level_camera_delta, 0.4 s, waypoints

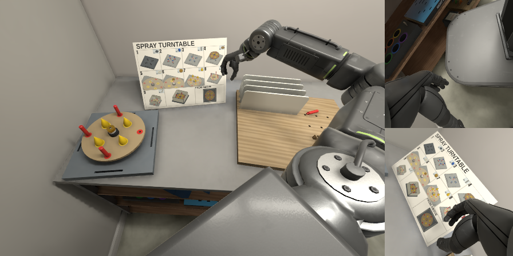R 149 359 560, -1 100 1, -52 -1 85, 31, tips 12 17 105, 20 61 105, 5 62 105, -9 34 55, -18 33 50. L -250 943 -164, -14 89 -44, -27 -47 -84, 81, tips 13 10 103, 18 -89 104, 3 -90 105, -11 -90 102, -24 -88 86. Base. Head -32 52. Camera 1375, 0 79 62, 100 0 0

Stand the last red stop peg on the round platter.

R667490502500525500499t500500500i500500500m500500500r500500500l500500500 B500500500
